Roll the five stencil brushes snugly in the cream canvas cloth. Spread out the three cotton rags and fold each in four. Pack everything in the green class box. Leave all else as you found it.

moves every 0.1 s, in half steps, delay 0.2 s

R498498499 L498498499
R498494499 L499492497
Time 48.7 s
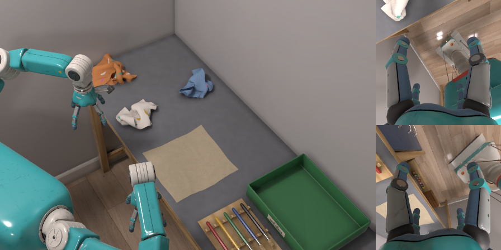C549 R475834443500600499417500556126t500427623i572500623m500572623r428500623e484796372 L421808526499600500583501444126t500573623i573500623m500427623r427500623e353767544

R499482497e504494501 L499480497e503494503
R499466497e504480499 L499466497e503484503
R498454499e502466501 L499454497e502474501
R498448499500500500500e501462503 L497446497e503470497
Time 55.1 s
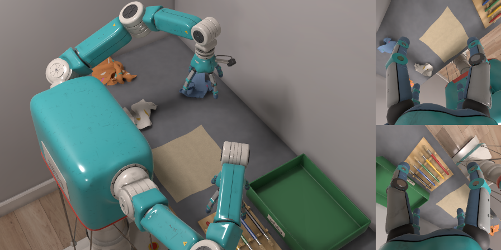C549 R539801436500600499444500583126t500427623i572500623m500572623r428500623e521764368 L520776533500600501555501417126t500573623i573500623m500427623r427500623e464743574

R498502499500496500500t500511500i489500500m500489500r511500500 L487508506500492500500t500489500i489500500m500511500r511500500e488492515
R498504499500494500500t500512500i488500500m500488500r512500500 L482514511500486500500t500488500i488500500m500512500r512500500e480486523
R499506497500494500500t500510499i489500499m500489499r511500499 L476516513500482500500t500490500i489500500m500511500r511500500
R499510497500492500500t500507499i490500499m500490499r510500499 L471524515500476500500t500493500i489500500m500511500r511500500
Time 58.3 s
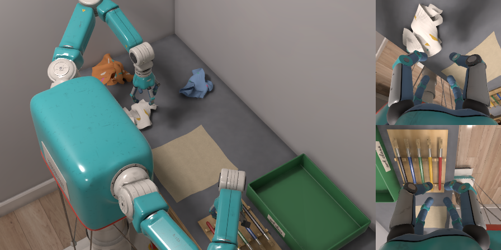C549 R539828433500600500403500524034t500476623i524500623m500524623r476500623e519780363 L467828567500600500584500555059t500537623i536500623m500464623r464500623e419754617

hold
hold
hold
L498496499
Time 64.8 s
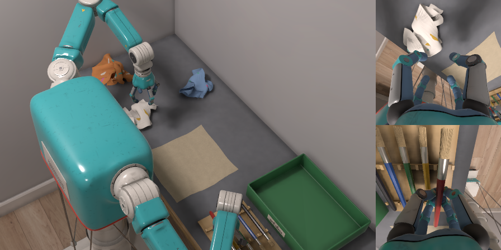C549 R539858434500600500403500524000t500494623i506500623m500506623r494500623e516811365 L467828567500600500584500555059t500537623i536500623m500464623r464500623e419754617

R497494546t500511494e545498535
R496494554e546508544
R494494559e549508553
R495494564502498501500e550508557
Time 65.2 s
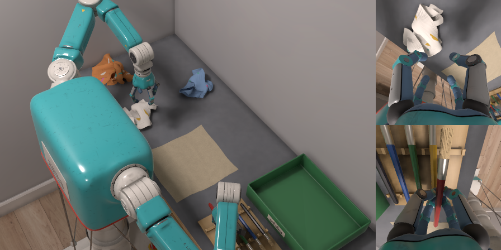C549 R539857443500600500403500523000t500494623i506500623m500506623r494500623e523813371 L467828567500600500584500555059t500537623i536500623m500464623r464500623e419754617

R494494566e549504561
R494494566e548496563
R490494564500498500500e545496566
R487494563i482500488e540500567
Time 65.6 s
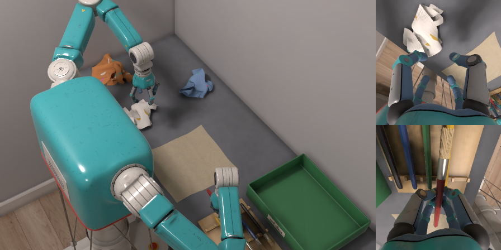C549 R538857457500600500403500523000t500494623i506500623m500506623r494500623e534814384 L467828567500600500584500555059t500537623i536500623m500464623r464500623e419754617

R481494561e534502567
R475496561e531496568
R469496559e527498569
R464498555e523496567
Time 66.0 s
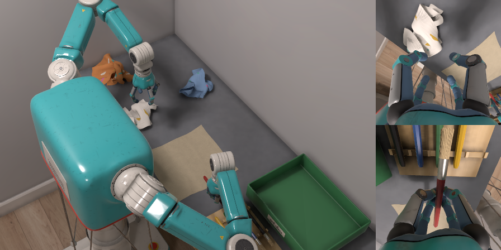C549 R536856470500600500402500522000t500494623i506500623m500506623r494500623e543814398 L467828567500600500584500555059t500537623i536500623m500464623r464500623e419754617

R460498550e519496566
R454498548e513504566
R452498547e511500567
R452500547e508498568
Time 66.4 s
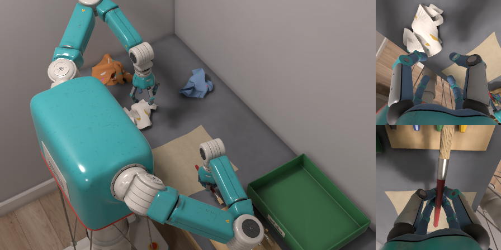C549 R528856482501600500403501522000t500494623i506500623m500506623r494500623e549813413 L467828567500600500584500555059t500537623i536500623m500464623r464500623e419754617

R451500544499498502500t500510494e506498570
R449500544e506492570
R451498544e499494570
R453498545
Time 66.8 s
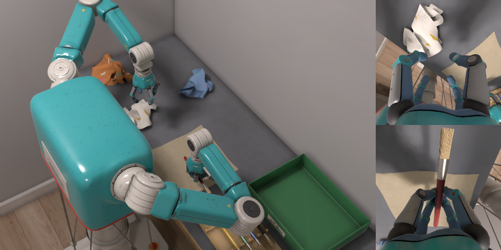C549 R518857493500600500402500522000t500494623i506500623m500506623r494500623e551813428 L467828567500600500584500555059t500537623i536500623m500464623r464500623e419754617

R451498544
R451500544
R453500545
R453504543
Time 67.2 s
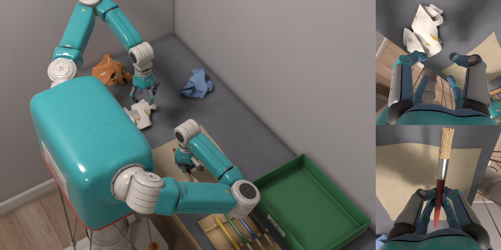C549 R507857503500600500402500521000t500494623i506500623m500506623r494500623e549813443 L467828567500600500584500555059t500537623i536500623m500464623r464500623e419754617

R463516534i481500487
R473528522
R483534511
R492532504502502501500
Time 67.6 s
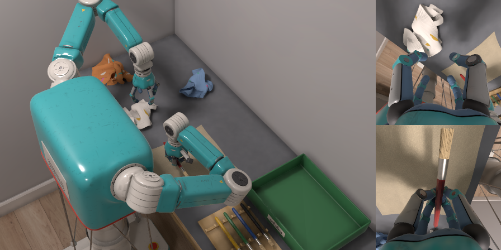C549 R499860511500600500402500521000t500494623i506500623m500506623r494500623e544816456 L467828567500600500584500555059t500537623i536500623m500464623r464500623e419754617

R496524501
R498516499
R498508499
hold
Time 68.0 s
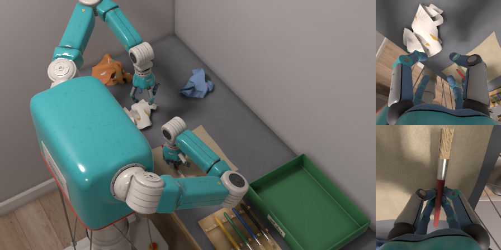C549 R498867512500600500403500522000t500494623i506500623m500506623r494500623e542820457 L467828567500600500584500555059t500537623i536500623m500464623r464500623e419754617

Rt500510495
hold
Rt500507496i485500491m500487492r512500493
Rt500503499i495500498m500495498r504500498
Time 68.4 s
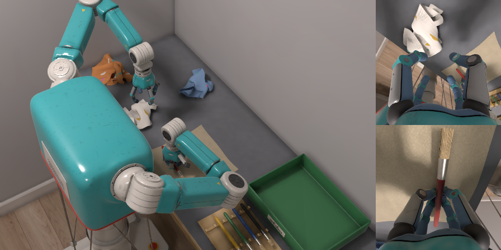C549 R497868512500600500402500522000t500494624i506500623m500506623r494500623e542821456 L467828567500600500584500555059t500537623i536500623m500464623r464500623e419754617

R500498500t500499500i501500500m500501500r499500500
Rt500498500i502500500m500502500r498500500
Rt500497499i503500499m500503499r497500499
Rt500492499i508500499m500508499r492500499
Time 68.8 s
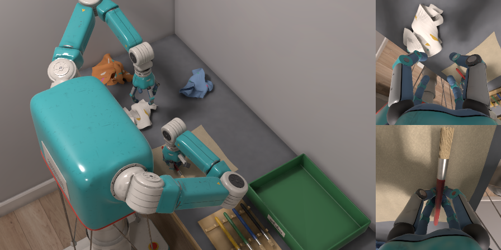C549 R498868512500600500403500522003t500492624i508500624m500508624r492500624e542821456 L467828567500600500584500555059t500537623i536500623m500464623r464500623e419754617

Rt500487500i513500500m500514500r487500500
Rm500512500
Rt500493500
Ri504500500r496500500
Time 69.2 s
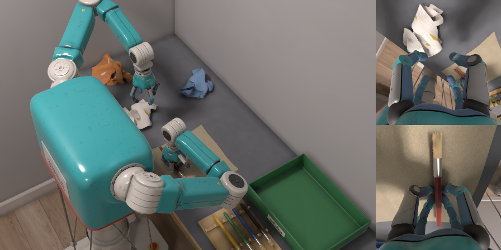C549 R498868512500600500403500522022t500482624i517500623m500517623r483500623e542821456 L467828567500600500584500555059t500537623i536500623m500464623r464500623e419754617

Rr498500500
hold
hold
hold
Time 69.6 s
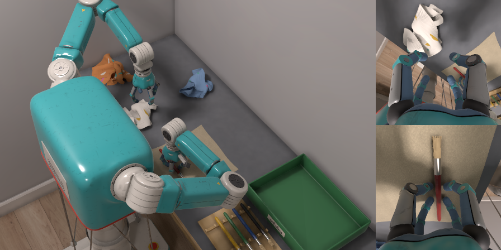C549 R498868512500600500403500522031t500477623i522500623m500522623r478500623e542821456 L467828567500600500584500555059t500537623i536500623m500464623r464500623e419754617

R498500499
hold
hold
hold
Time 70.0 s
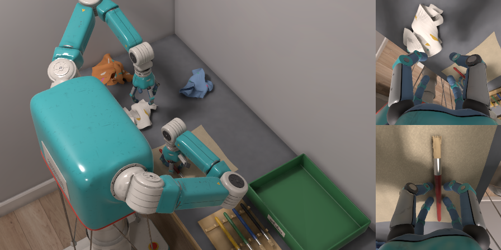C549 R498868512500600500403500522031t500477623i522500623m500522623r478500623e542821456 L467828567500600500584500555059t500537623i536500623m500464623r464500623e419754617

R500500500
hold
R499500497
hold
hold
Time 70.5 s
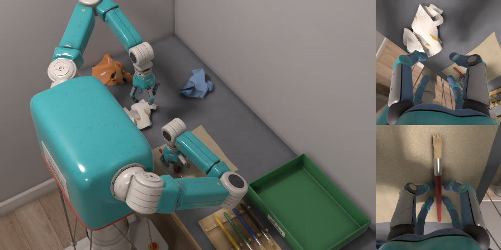C549 R498869512500600500402500522031t500477623i522500623m500522623r478500623e542821456 L467828567500600500584500555059t500537623i536500623m500464623r464500623e419754617

hold
R500488500t500501500i499500500m500499500r501500500
R500474500
R501458496
R505452491
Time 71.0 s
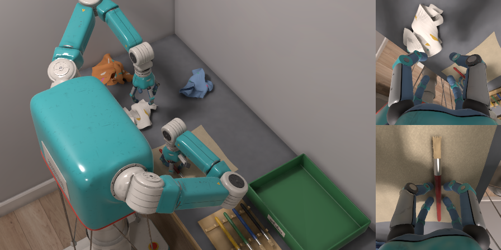C549 R498867512500600500402500522031t500478623i522500623m500522623r478500623e542821456 L467828567500600500584500555059t500537623i536500623m500464623r464500623e419754617

R523458476
R542468457
R558480444
R563490439
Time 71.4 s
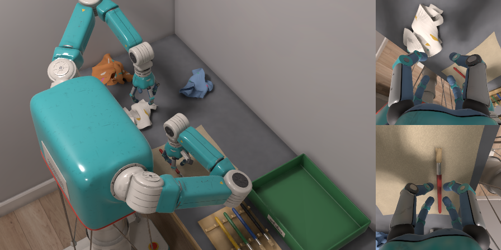C549 R501858509500600501403500522030t500478623i522500623m500521623r478500623e544817455 L467828567500600500584500555059t500537623i536500623m500464623r464500623e419754617

R566494438498500499500
R566494438
R565492440
R564492437500502500500
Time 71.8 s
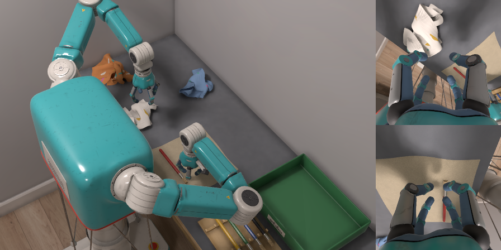C549 R515856496500600500403500523029t500478623i522500623m500521623r478500623e550813437 L467828567500600500584500555059t500537623i536500623m500464623r464500623e419754617

R564492437
R564494437e495460410
R562494437
R557494433
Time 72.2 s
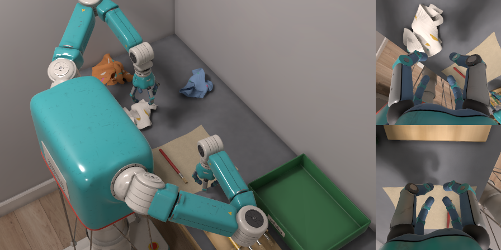C549 R529855482499600500403499523029t500478623i522500623m500521623r478500623e551807416 L467828567500600500584500555059t500537623i536500623m500464623r464500623e419754617

R542498421
R527500416
R519500414
R518500411
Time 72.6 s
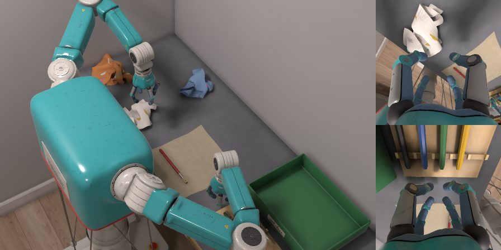C549 R540855466499600500403499524029t500478623i522500623m500521623r478500623e547798397 L467828567500600500584500555059t500537623i536500623m500464623r464500623e419754617

R518500411
R517502415
R515506420
R513516432
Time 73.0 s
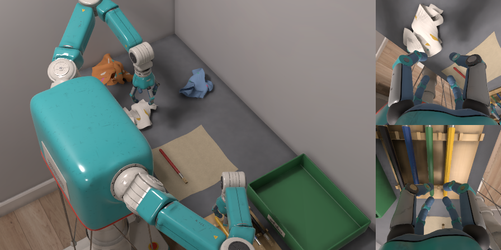C549 R544855447499600500403499524029t500478623i522500623m500521623r478500623e537786379 L467828567500600500584500555059t500537623i536500623m500464623r464500623e419754617

R508530458
R504540482
R501534496
R498524499501502498500
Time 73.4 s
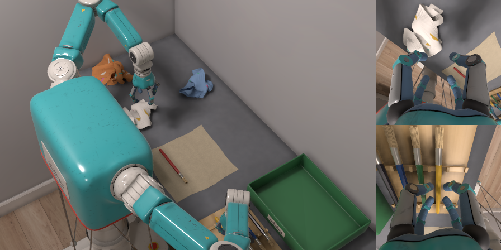C549 R546860435499600500403499523029t500478623i522500623m500521623r478500623e529776372 L467828567500600500584500555059t500537623i536500623m500464623r464500623e419754617

R497510501
R498502499
hold
hold
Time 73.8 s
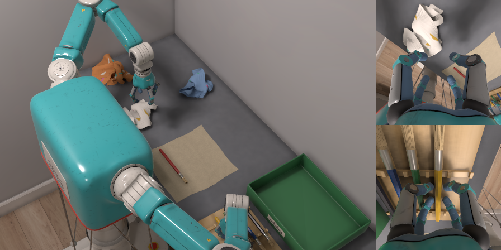C549 R546865435500600500403500524029t500478623i522500623m500521623r478500623e530780372 L467828567500600500584500555059t500537623i536500623m500464623r464500623e419754617

Rt500505500i496500500m500496500r504500500
Ri495500500r505500500
Rt500505500m500495500
Rt500502499i497500499m500497499r503500499
Rt500506497i493500497m500493497r507500497
Rt500509495i488500494m500489494r512500494
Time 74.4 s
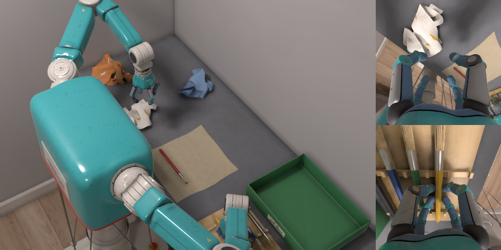C549 R546865435500600500403500524021t500483623i518500623m500518623r482500623e530780372 L467828567500600500584500555059t500537623i536500623m500464623r464500623e419754617

Ri488500494m500488494r512500494
Rm500489495r510500495
Rt500507497
hold
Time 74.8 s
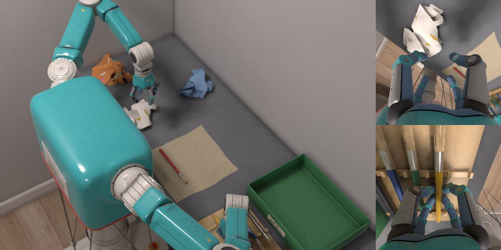C549 R546865435500600500403500524016t500486622i515500622m500515622r485500622e530780372 L467828567500600500584500555059t500537623i536500623m500464623r464500623e419754617

R500498500
R500496500
R501488503
R503480503
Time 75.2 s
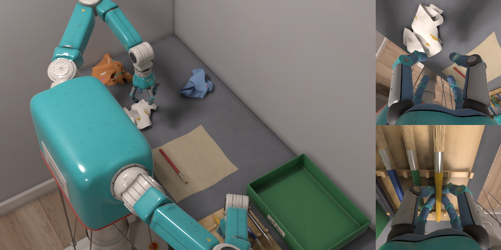C549 R546865435500600500403500524015t500486622i515500622m500515622r485500621e530780372 L467828567500600500584500555059t500537623i536500623m500464623r464500623e419754617

R502474505t500505498r508500497
R502472507i497500500
R502474505t500501500i498500500m500498500r502500500
R503480503t500500501i499500500m500499500r501500500
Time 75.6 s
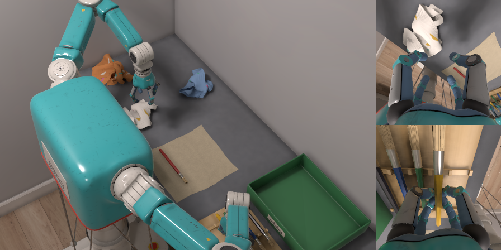C549 R547862436500600500403500524003t500491620i508500618m500508619r492500618e530778372 L467828567500600500584500555059t500537623i536500623m500464623r464500623e419754617

R501488503t500498501i501500501m500500501r499500501
Rt500498501i502500502m500502502r498500502
Rt500494503i507500504m500507504r493500504
R498498499t500495502m500506503
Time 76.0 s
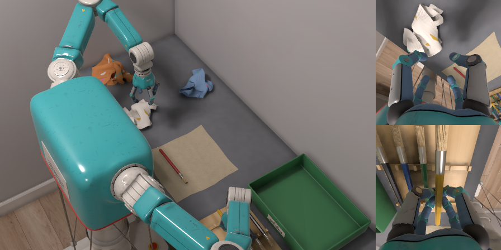C549 R547858437500600500403500524004t500491621i508500619m500509620r492500620e530776372 L467828567500600500584500555059t500537623i536500623m500464623r464500623e419754617

Rr495500502
hold
hold
hold
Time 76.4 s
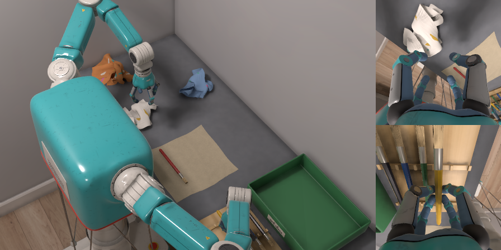C549 R547858437500600500403500524016t500485623i514500623m500515623r485500623e530776372 L467828567500600500584500555059t500537623i536500623m500464623r464500623e419754617

hold
hold
R497496508
R494496517e513512513
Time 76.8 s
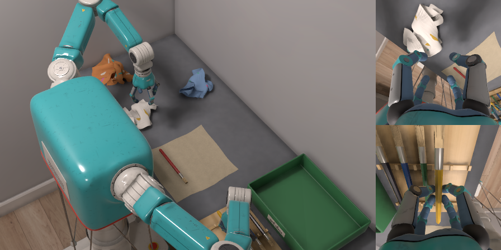C549 R547858437500600500403500524017t500485623i515500623m500515623r485500623e530776372 L467828567500600500584500555059t500537623i536500623m500464623r464500623e419754617

R493496527e519522519
R492494535500498500500e523528520
R488494542
R486494548
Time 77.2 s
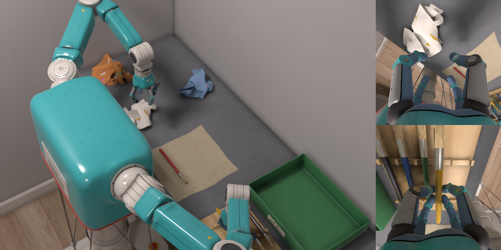C549 R546858440500600500403500524017t500485623i515500623m500515623r485500623e532779374 L467828567500600500584500555059t500537623i536500623m500464623r464500623e419754617

R485494556
R485492561
R485494562500498500500
R483494562
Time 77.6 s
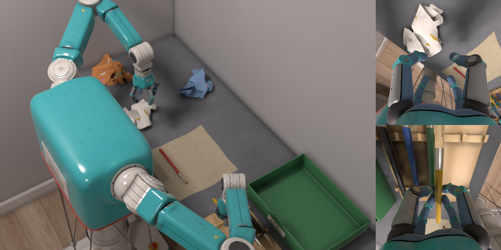C549 R544857451500600500403500523017t500485623i515500623m500515623r485500623e539787381 L467828567500600500584500555059t500537623i536500623m500464623r464500623e419754617

R481494561
R479494560
R475494559
R472494558
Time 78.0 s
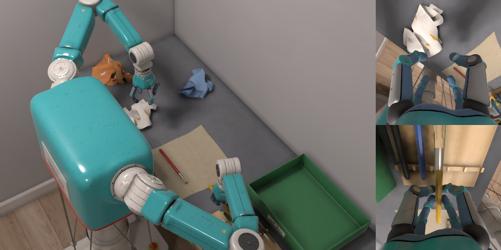C549 R540856465500600500403500522017t500485623i515500623m500515623r485500623e546797393 L467828567500600500584500555059t500537623i536500623m500464623r464500623e419754617

R466496556
R460498554500498500500
R457498551
R458498549
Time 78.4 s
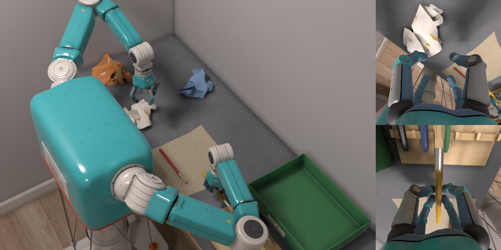C549 R535856478500600500403500522017t500485623i515500623m500515623r485500623e550804408 L467828567500600500584500555059t500537623i536500623m500464623r464500623e419754617

R458498549
R458500549
R458498549
R456498548
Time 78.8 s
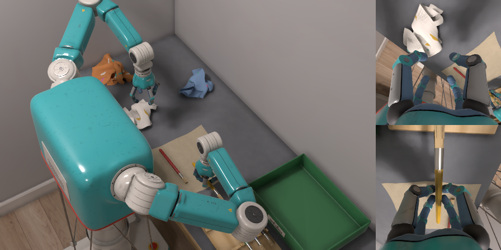C549 R526856489500600500402500522017t500485623i515500623m500515623r485500623e552809422 L467828567500600500584500555059t500537623i536500623m500464623r464500623e419754617

R456498548
R458498549
R457498551
R457500551
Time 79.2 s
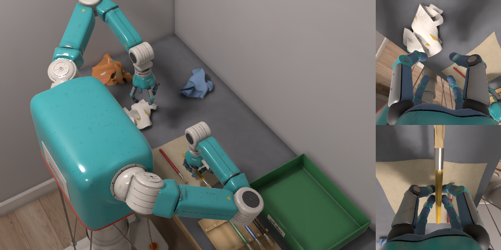C549 R517857500500600500402500522017t500485623i515500623m500515623r485500623e550813437 L467828567500600500584500555059t500537623i536500623m500464623r464500623e419754617

R458504547
R460510543
R470522532
R481534519
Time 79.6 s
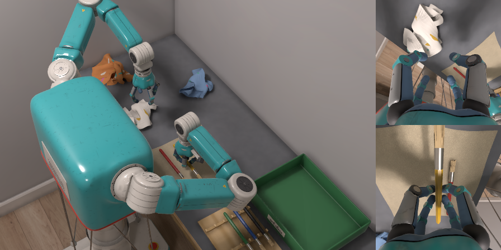C549 R508857511500600500402500522017t500485623i515500623m500515623r485500623e547815452 L467828567500600500584500555059t500537623i536500623m500464623r464500623e419754617

R491538507
R495534502
R496524501
R497516501
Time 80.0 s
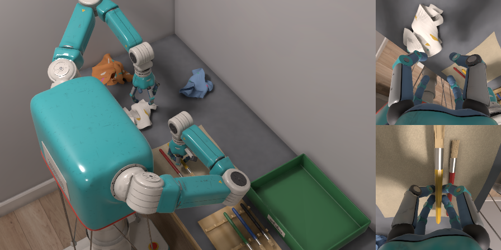C549 R504864516501600500402501522017t500485623i515500623m500515623r485500623e543818457 L467828567500600500584500555059t500537623i536500623m500464623r464500623e419754617

R498508499
hold
hold
R500498500499502502500t500496500i505500500m500505500r496500500
